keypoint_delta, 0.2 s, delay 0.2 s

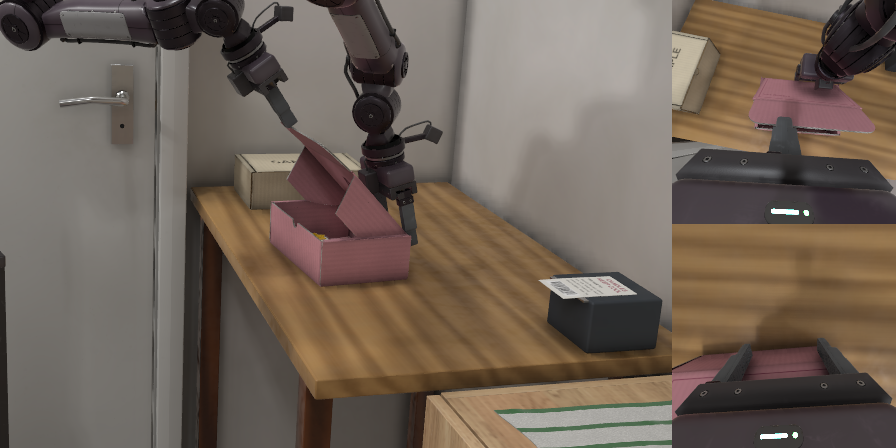R 129 520 1761, 22 97 9, 39 0 -92, 92. L -58 349 1776, 52 82 23, 40 0 -92, 0. Base. Camera 581, 2 28 96, 100 -6 0

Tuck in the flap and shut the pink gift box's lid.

R500501500500499500500499500 L490528495499499501498499501 B500500500
